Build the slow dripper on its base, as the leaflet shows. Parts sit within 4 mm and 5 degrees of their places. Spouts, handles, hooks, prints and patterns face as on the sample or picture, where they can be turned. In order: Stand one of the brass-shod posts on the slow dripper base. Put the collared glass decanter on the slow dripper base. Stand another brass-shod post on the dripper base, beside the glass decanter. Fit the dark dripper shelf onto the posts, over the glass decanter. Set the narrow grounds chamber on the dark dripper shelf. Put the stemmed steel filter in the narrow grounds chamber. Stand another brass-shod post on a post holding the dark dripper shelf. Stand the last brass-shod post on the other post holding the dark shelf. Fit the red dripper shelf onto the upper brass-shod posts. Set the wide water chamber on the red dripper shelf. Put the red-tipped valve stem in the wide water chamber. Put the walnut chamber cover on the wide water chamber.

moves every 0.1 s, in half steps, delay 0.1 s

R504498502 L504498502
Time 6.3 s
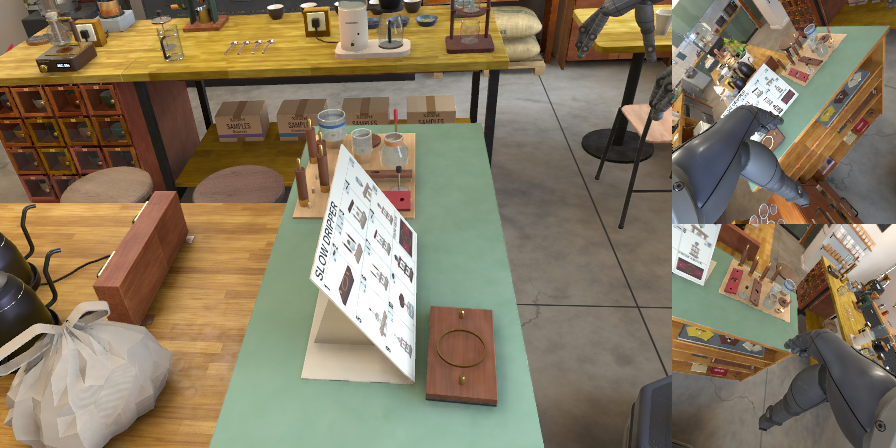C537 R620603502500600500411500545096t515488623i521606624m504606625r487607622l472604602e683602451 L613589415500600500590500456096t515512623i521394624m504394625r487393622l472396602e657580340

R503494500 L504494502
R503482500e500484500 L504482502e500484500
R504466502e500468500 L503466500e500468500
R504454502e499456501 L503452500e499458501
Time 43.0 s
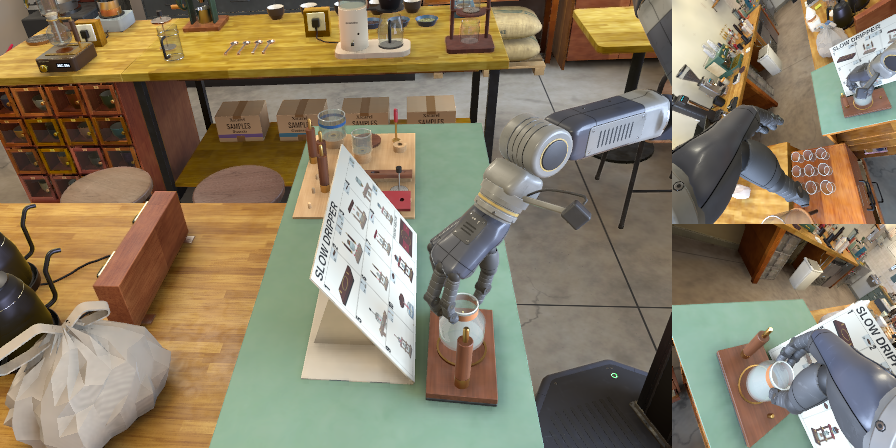C537 R532645389500600500412500452034t515522624i524572625m506571625r490543556l478542551e625600436 L595566345500600500597500523096t515512623i521394624m504394625r487393622l472396602e677563328

R503506503
hold
hold
hold
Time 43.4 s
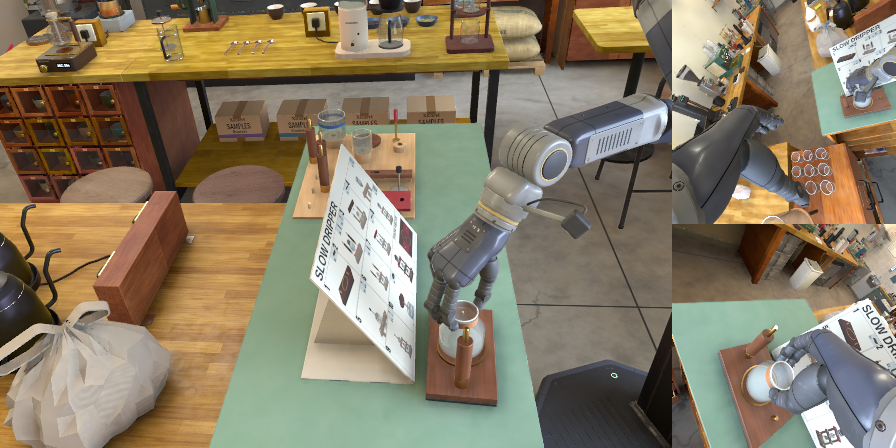C537 R532647389500600500413500451034t515522624i524572625m506571625r490543556l478542551e625601436 L595566345500600500597500523096t515512623i521394624m504394625r487393622l472396602e677563328

hold
hold
R501496504
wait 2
Rt500518496m500492498
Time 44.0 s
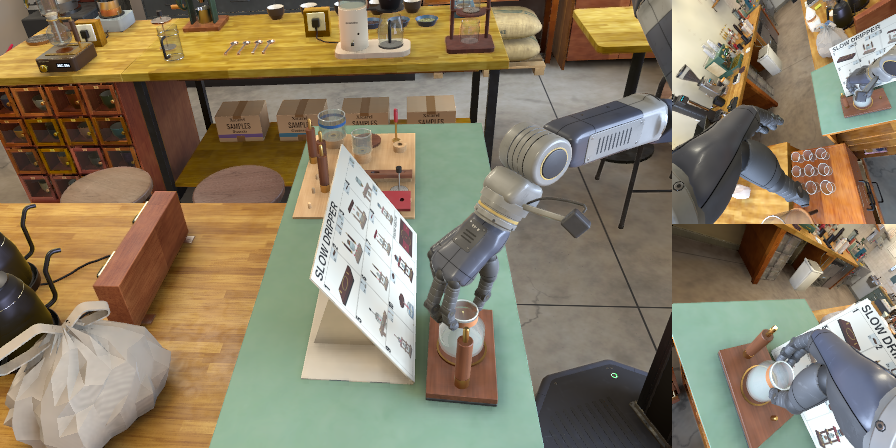C537 R532647389500600500413500451034t515522624i524572625m506571625r490543556l478542551e625601436 L595566345500600500597500523096t515512623i521394624m504394625r487393622l472396602e677563328

hold
hold
R503502503
R504506504499500501500
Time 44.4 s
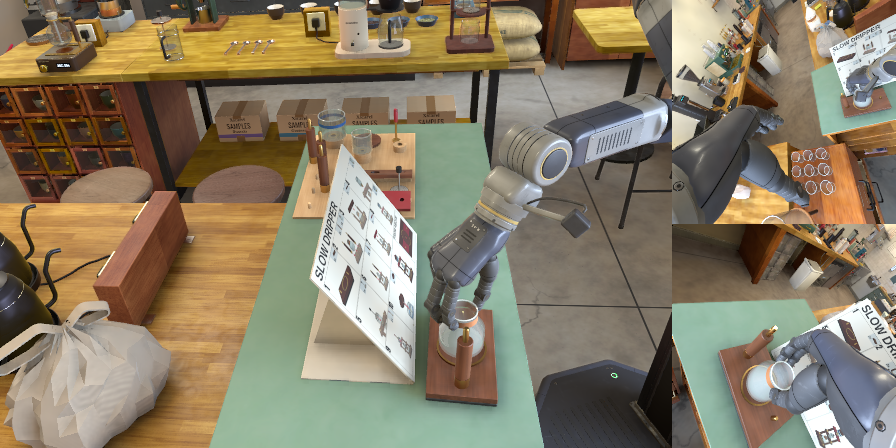C537 R532647389500600500413500451034t514523624i524572625m506572625r490543556l478542551e625601436 L595566345500600500597500523096t515512623i521394624m504394625r487393622l472396602e677563328

R504510504
R503512503
R501512504
R501510504
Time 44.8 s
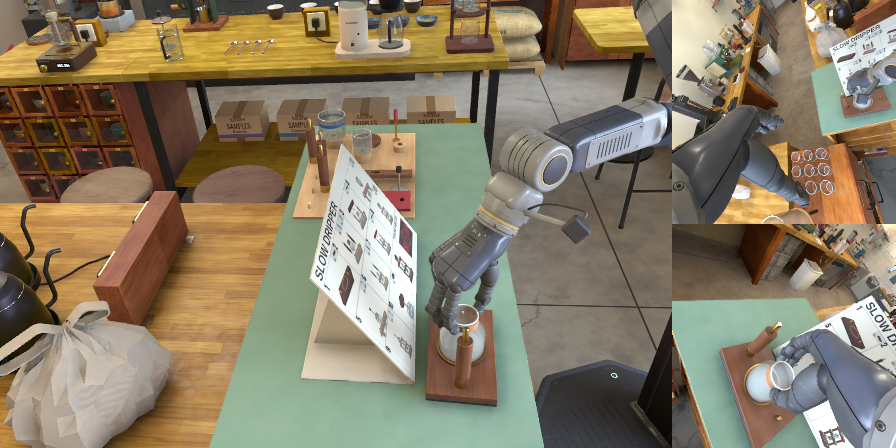C537 R533650389499600499413499451034t514523624i524572625m506572625r490543556l478542551e625602437 L595566345500600500597500523096t515512623i521394624m504394625r487393622l472396602e677563328

R503506503
hold
hold
R500500503t501509498i499495499m500495499
Rt501500500i500499500m500499500
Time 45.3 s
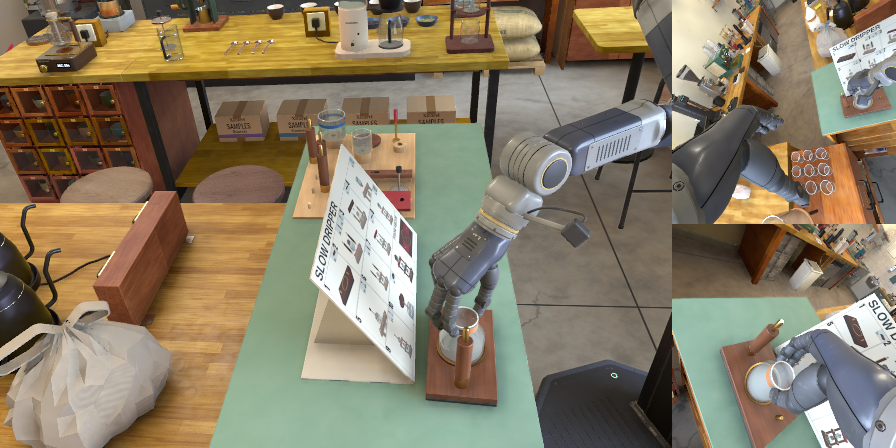C537 R533650389499600499413499451034t514523624i524572625m506572625r490543556l478542551e625603438 L595566345500600500597500523096t515512623i521394624m504394625r487393622l472396602e677563328

R501500501t500499500i500502500m500502500
R501500501t500498500i500503500m500503500
Rt500497500i500504500m500504500
Rt500492500i500507500m500507500r500499502l500499501
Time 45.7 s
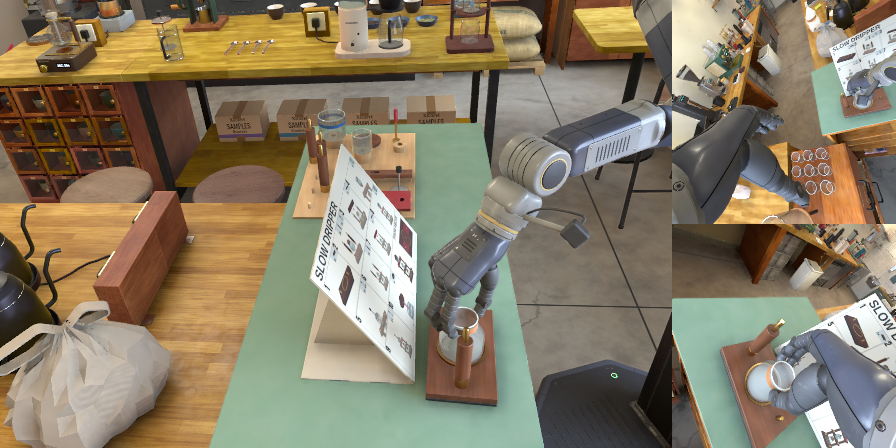C537 R532651389499600499413499451040t514519624i524575625m506575626r490543556l478542551e625603438 L595566345500600500597500523096t515512623i521394624m504394625r487393622l472396602e677563328

Rm500506500r500496504l501498505
Rr500499505l500499504
Rt501499500r500499503l501498504
R503496503r500501504l501499504
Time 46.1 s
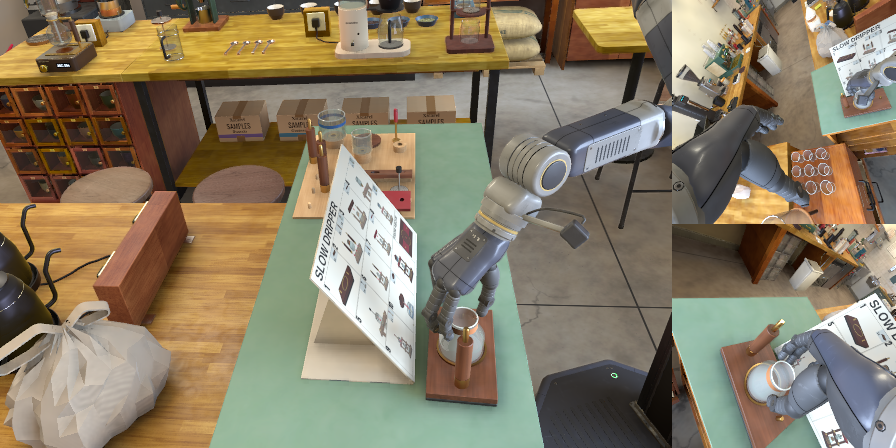C537 R532651389499600499413499451053t514513624i524580625m506581626r490541561l478540555e625603438 L595566345500600500597500523096t515512623i521394624m504394625r487393622l472396602e677563328

R501484504l501499504
R500466503r500501503l500500503
R500444508r500500502
R495426518e500468483
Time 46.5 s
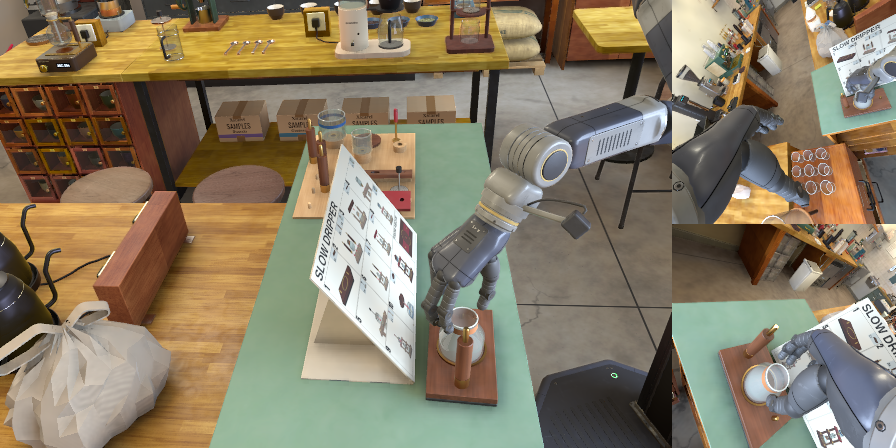C537 R532644389499600499413499451053t515513624i524580625m506581626r490542564l479539559e625601436 L595566345500600500597500523096t515512623i521394624m504394625r487393622l472396602e677563328

R486414535r500499501e493462481
R479414553e486464485
R471424571500502500500r500499501e479470489
R468436583t500504500i500496500m500495500e471474492
